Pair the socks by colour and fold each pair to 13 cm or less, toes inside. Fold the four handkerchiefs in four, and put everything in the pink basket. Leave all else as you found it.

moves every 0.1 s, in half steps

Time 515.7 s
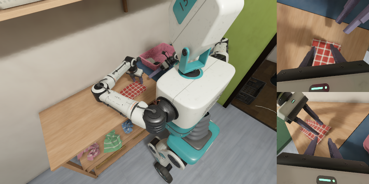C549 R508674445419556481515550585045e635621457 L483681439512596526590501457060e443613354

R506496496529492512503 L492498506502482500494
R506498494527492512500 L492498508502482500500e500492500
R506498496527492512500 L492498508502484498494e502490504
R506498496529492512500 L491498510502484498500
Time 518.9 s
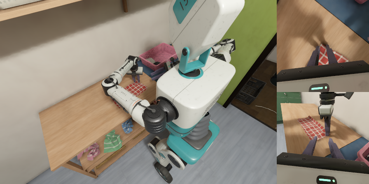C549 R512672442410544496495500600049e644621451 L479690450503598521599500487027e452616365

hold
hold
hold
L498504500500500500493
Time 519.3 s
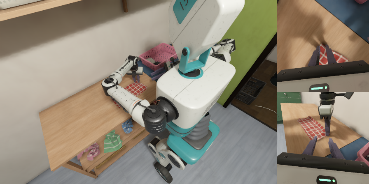C549 R512672442410544496495500600049e644621451 L480690450503598521599500487017e452616365

hold
hold
L498504500500500500495
hold
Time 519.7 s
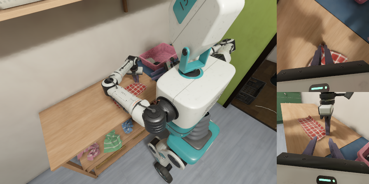C549 R512672442410544496495500600049e644621451 L479690450503598521599500487012e452616365

hold
hold
L498504500500500500494
L498504500500500500494
L500504500
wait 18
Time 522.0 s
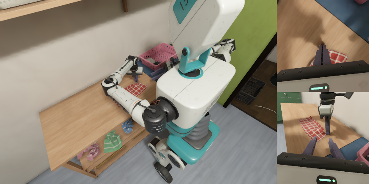C549 R512672442410544496495500600049e644621451 L479690450503598521599500487003e452616365

hold
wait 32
L502482494496502502500
L505462488494506502500
L507450486494508502495
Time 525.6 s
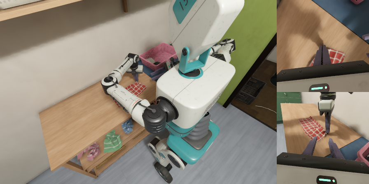C549 R512672442410544495495500600049e644621451 L480685448503598518599500484002e452614366

L507450484492506500500e500468504
L509450482492510502500e502468502
R500500500 L511452479494514502500e500468500
L515452477494516502500
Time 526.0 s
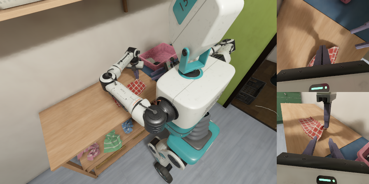C549 R512672442410544495495500600049e644621451 L482674444503599513597501476002e452607365

L515456475492516502500
L511474485
hold
L500500500
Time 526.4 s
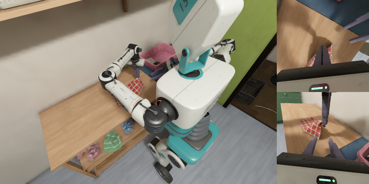C549 R512672442410544496495500600049e644621451 L484669441503599510596500471002e453604365

hold
hold
hold
hold
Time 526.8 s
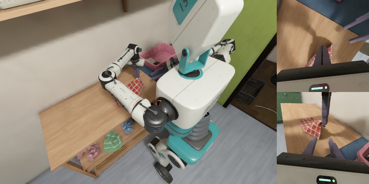C549 R512672442410544496495500600049e644621451 L484669441503599510596500471002e452604365

R494492498496496496503e489480511 L500500500504500494500
R490482495493492490500e481468519 L500500500507500490500
R488476495491490487504 L498500500509500488500
R484482491487488487500 L500502500511500487500
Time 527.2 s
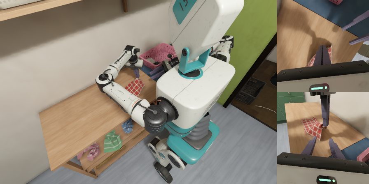C549 R510669441414550488489507599053e641616454 L484669441510598515595495471002e449605362

R478482491485486485500 L502500500513502485500
R475486489485484483500 L500500500513502483500
R473492487485482483500 L500500500511500483500
R466504490485484485500 L500500500509500488500
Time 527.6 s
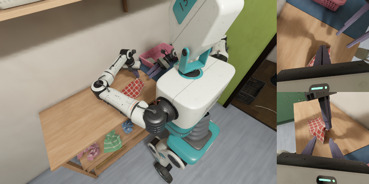C549 R504667439423557471479520596053e631615460 L484669441522595524594486469002e444610355

R460512494485484485500
R456522496485484483500
R456528494485486483500
R459532486491492489500
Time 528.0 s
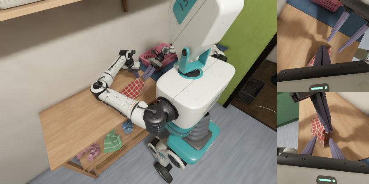C549 R494672438434562456471533590053e615619465 L484669441522594525594486469002e443611354

R461532482
R463534480
R465534480
R473528483
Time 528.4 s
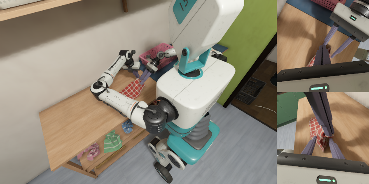C549 R486679433435562456471534590053e605622467 L484669441522594525594486469002e443611354

R481520489
R490510493
hold
hold
R502500502500500500487
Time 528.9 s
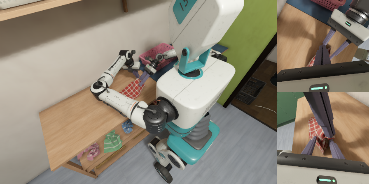C549 R484681432435562456471534590053e602624467 L484669441522594525594486469002e443611354

hold
R500500500
hold
hold
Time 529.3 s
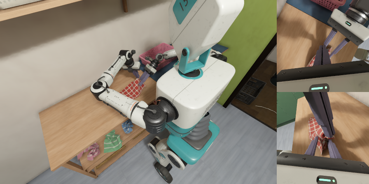C549 R485681432435562456471534590040e602624467 L484669441522594525594486469002e443611354

hold
R500500500500500500490
R500500500500500500490
R500500500500500500495
